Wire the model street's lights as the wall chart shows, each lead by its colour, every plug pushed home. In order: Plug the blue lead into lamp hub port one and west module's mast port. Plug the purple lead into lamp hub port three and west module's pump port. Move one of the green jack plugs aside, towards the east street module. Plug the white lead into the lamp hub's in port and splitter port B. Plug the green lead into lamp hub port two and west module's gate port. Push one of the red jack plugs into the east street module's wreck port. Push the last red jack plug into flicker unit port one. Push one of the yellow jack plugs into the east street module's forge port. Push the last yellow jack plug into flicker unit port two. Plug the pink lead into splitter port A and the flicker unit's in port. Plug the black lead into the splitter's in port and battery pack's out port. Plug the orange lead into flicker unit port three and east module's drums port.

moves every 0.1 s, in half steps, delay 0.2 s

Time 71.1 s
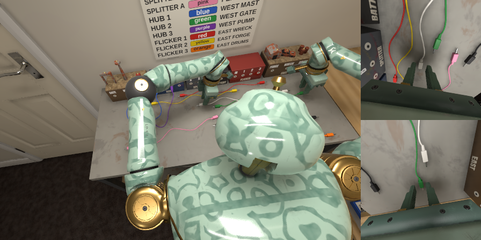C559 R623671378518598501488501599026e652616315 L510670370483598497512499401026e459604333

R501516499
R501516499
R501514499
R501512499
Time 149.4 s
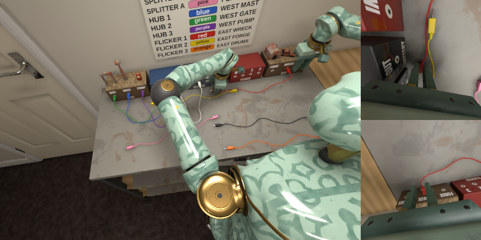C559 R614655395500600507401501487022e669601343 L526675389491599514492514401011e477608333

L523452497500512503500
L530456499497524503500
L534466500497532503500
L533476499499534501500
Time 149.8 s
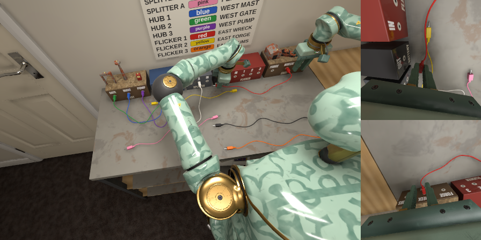C559 R614655395500600507401501487022e669601343 L531664389491599514482513402011e481602333

L530482499499534501500
L528484500497534503500
L528490500497534503500
L528494497497534503500
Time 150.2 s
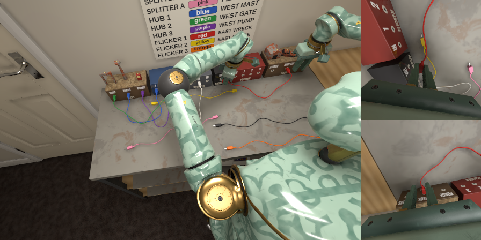C559 R614655395500600507401501487022e669601343 L537659389493599515457510410011e486599334

L528494497497534503500
L530496499497534503500
L528498500497534503500
L527500499497534503500
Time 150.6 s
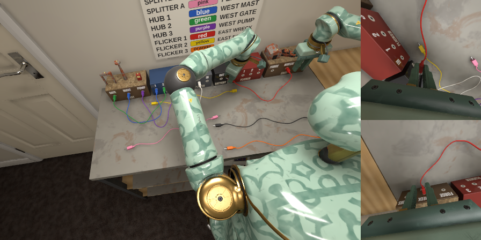C559 R614655395500600507401501487022e669601343 L543658389495599514438508422011e489598335

L527500499499534501500
L528500500499534501500
L527502502497534503500
L527506499497534503500
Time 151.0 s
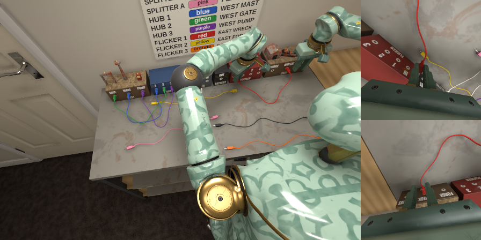C559 R614655395500600508401501487022e669601343 L550659389497599513418505443011e495599336

L525508500497532503500
L525508500497534503500
L525510500499534501500
L525512503499532501500
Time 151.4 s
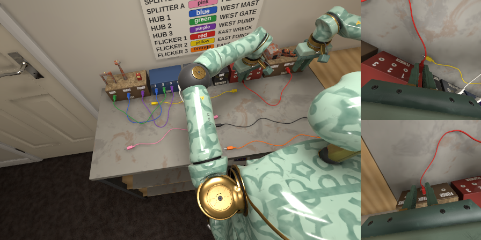C559 R614655395500600507401501487022e669601343 L555660389497599511407502463011e499599337

L523516503499528501500
L520520503499520501500
L511518506499510501500
L506514506500504500500
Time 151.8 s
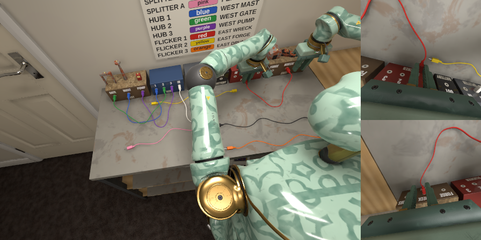C559 R614655395500600507401501487022e669601343 L560664390498599510401500485011e504602339

L501508501
hold
hold
hold
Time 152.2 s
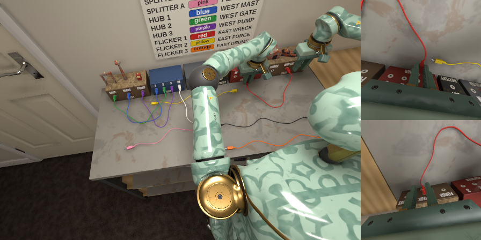C559 R614655395500600507401501487022e669601343 L561667391499599510401500488011e506604340

L499498501
L499498504
L499498507
L499498510500498503500
L499498510
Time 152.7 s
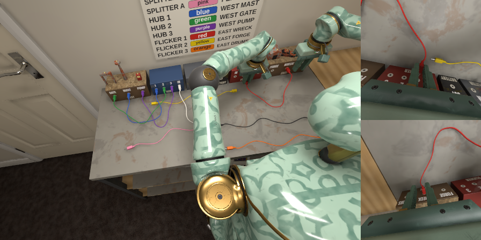C559 R614655395500600507401501487022e669601343 L561667392499599510401500488011e506604340

L499498510
L499500510
L499500507
L500498506
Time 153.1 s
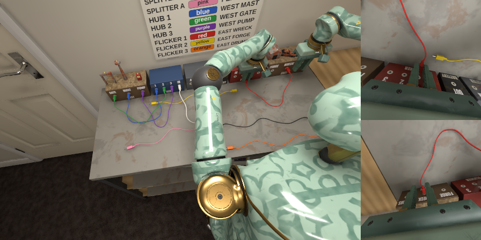C559 R614655395500600507401501487022e669601343 L561667395497599510401499487011e509605340

hold
L501498501
L499498504
L499500504
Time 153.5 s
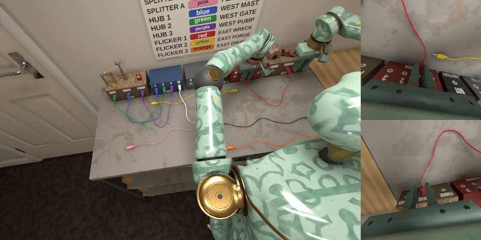C559 R614655395500600507401501487022e669601343 L561666396497599510401499487011e510605340

L500500506
L500500506
L499498507
L500498508
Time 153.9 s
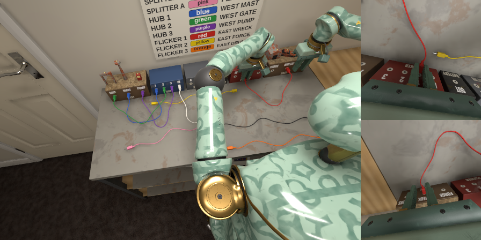C559 R614654394500600508401501487022e669601343 L560666397497600509401498487011e511606340

L500500508
L499500507
hold
hold
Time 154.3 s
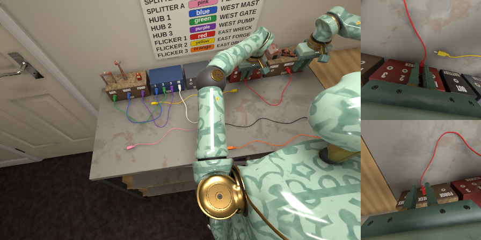C559 R614654394500600508401501487022e669601343 L560666398497600509401498487011e512606340

hold
L499500507
L499500510
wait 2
L499500510
